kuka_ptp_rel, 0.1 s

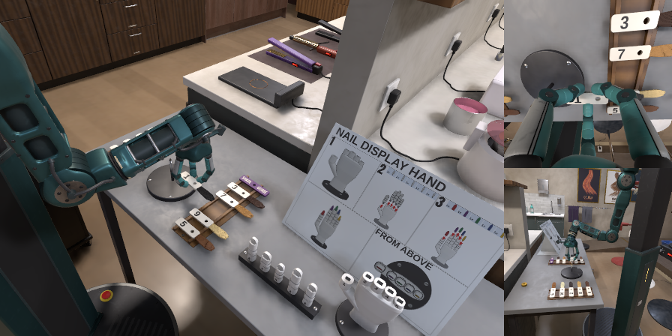R joints -40 1 107 40 -94 115, 276 267 78, -3 3 -100, 41 -91 -4, 22, tips 0 -15 153, 13 8 153, -24 14 154. Torso joints 782. Base. Camera 495 -368 701, -8 75 -66, 98 17 8

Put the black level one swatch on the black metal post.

PTP_REL {A1 -3.61, A2 0.42, A3 2.56, A4 -1.57, A5 -0.94, A6 4.02}
GRIP(7.5)
